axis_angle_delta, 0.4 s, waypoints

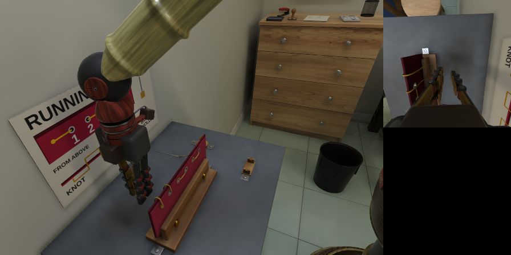R 701 374 98, 0 0 -100, 99 10 0, 21. Camera 394 588 506, 46 -68 -57, -85 -53 -6

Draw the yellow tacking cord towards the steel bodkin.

position: 2.4 -4.2 2.8; rotation: 0.00 0.01 -1.00 18.0; gripper: 1.7
